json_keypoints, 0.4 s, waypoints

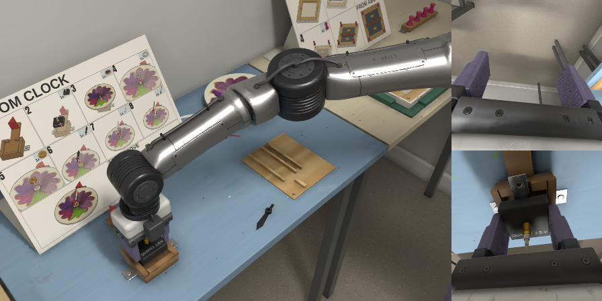R 624 -552 59, 0 0 -100, -100 0 0, 55. L 447 -39 263, 0 0 -100, 0 -100 0, 94. Base. Camera 881 -57 798, -50 -54 -68, -74 68 1
{"right": {"points": [624.4, -552.9, 178.6, 661.8, -552.6, 58.6, 586.9, -552.3, 58.6]}, "left": {"points": [446.9, -39.4, 383.3, 446.9, -96.4, 263.3, 446.9, 17.6, 263.3]}, "base": [0.0, 0.0, 0.000]}

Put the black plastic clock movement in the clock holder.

{"right": {"points": [622.8, -552.2, 174.7, 655.2, -552.0, 54.7, 590.3, -551.8, 54.7]}, "left": {"points": [447.1, -39.5, 383.4, 447.1, -96.6, 263.4, 447.1, 17.4, 263.3]}, "base": [0.1, -0.6, 0.000]}
